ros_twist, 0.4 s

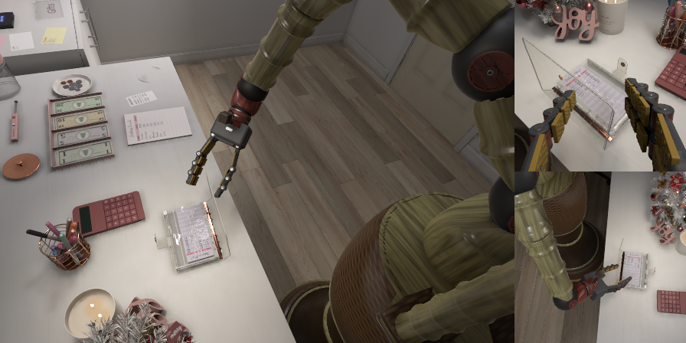R 443 387 126, -53 63 -57, 76 65 1, 64. Camera 9 512 767, 53 -33 -78, -40 -91 11

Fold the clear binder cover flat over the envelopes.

twist: {linear: {x: 0.002, y: 0.096, z: -0.040}, angular: {x: -0.59, y: 0.69, z: -0.49}}
gripper: {position: 0.064}
